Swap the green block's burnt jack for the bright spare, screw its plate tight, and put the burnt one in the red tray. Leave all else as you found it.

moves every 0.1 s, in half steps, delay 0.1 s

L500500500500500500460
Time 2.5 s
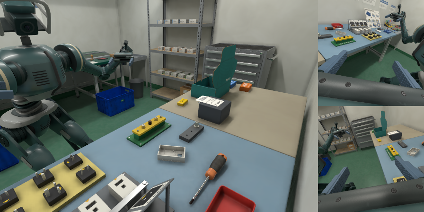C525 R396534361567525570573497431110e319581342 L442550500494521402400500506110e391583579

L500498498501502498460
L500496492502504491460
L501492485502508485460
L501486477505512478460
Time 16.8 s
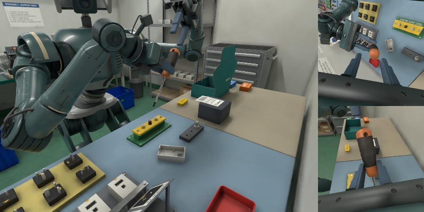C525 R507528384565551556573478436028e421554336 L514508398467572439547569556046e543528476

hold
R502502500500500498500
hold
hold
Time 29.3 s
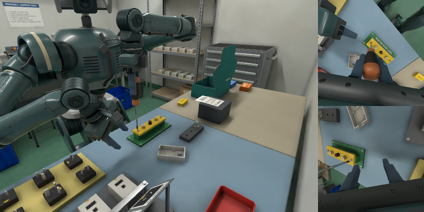C525 R470579365536587535475545414056e381561333 L479550387500600500527500596029e527502444

L502500500500602500500
L500502500500598500500
L500504500500574500500
L500506502500546500500e502506500
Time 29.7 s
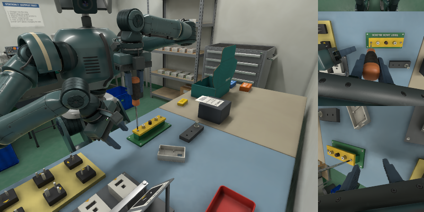C525 R470579365536587535475545415056e382561333 L479550386500600500586500552029e528506443

L500508500500522500500
L500512500
L500510500
hold
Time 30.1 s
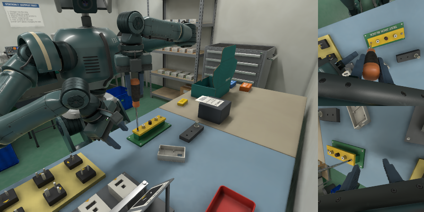C525 R470579365536587535475545414056e381561334 L479551387500600500595500532029e528507443

hold
L500506500502454500500
L500506500502408500500
L500506500502392500500
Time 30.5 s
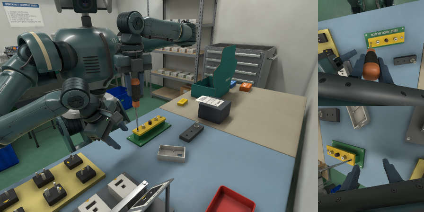C525 R470579365536587535475545414056e381561334 L479551386500600500585500552029e528507443

L500506500500390500500
L500506500500388500500e498478507
L498506499500388502500
L500506498500388502500
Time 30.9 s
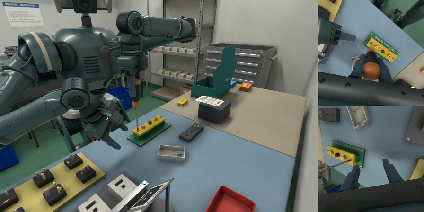C525 R470579365536587535475545414056e381561333 L479551387501600500531500595029e527503444

L498506499500388500500
L498506499500388500500
L500506498498390500500
L500506498499390502500
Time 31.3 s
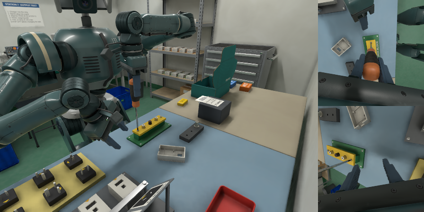C525 R470579365536587535475545414056e381561333 L479551387501600501443500582029e526498444

L499506496499390502500e494474508
L499506496498388500500
L499506496498388500500
L499506496498388500500
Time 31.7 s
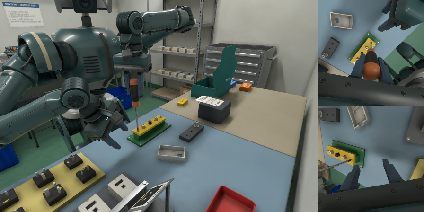C525 R470579365536587535475545414056e381561334 L479551387501600501401500516029e525493446

L499506496498388500500
L499506496498390500500
L500506498498390500500
L500506498498390499500
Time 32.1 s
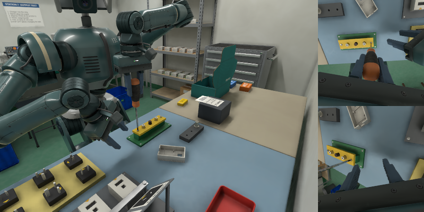C525 R470579365536587535475545414056e381561333 L479551387500600502421501439029e522488447

L500506498498388499500e482466509
L501506498498388500500
L501506498498388500500
L499506496500390500500
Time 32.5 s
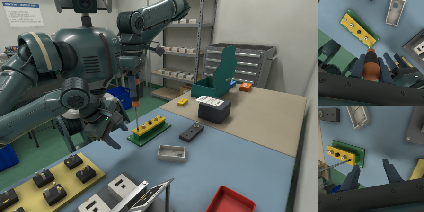C525 R470579365536587535475545414056e381561333 L480551387500600501491501400029e519481449

L499504496500400498500
L500496498498450499500
L500486498498508500500
L500486498498558500500
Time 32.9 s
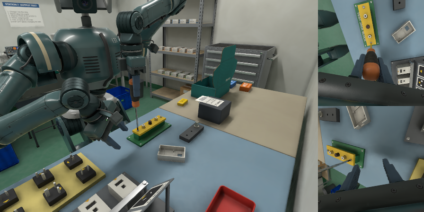C525 R469579365536587535475545415056e381561333 L479551387500600501541501409029e515476449

L500494500498588500500
L500500500498600500500
L502500500500602500500e517526494
L500500500500602498500
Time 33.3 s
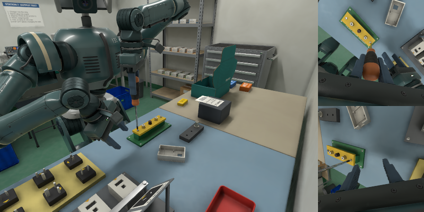C525 R470579365536587535475545414056e381561333 L479549386500600500476500403029e519480449

L500500500498602499500
L500500500500602500500
L500500500500602500500
L498500500500602500500
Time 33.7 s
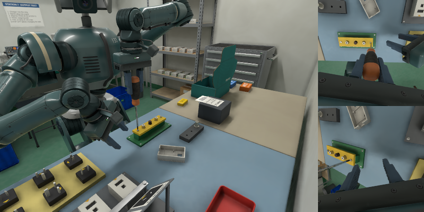C525 R470579365536587535475545414056e381561333 L479549386500600500421500439029e522486448

L500500502500602500500
L500500500498602500500e509522496
L500500500498602500500
L498500500500604500500
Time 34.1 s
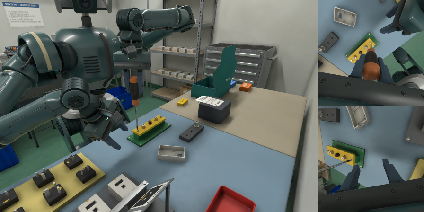C525 R470579365536587535475545415056e381561333 L479549386500600500402500520029e525492446

L500500502500604500500
L500500500500604500500
L500500500500602500500e505518497
L498500500500602500500
